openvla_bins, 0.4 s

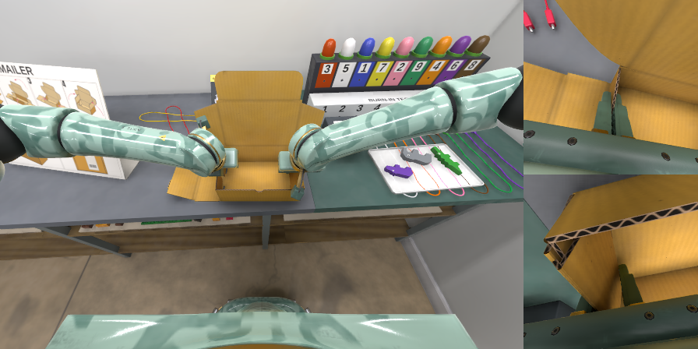R 99 -14 553, 0 18 98, -100 1 0, 25. L -118 -39 550, -1 1 100, 100 -2 1, 2. Base. Head 0 54. Camera 471, 0 -58 -81

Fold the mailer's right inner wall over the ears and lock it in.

134 129 129 134 137 126 29 128 128 128 128 128 128 0 128 128 128 128 128
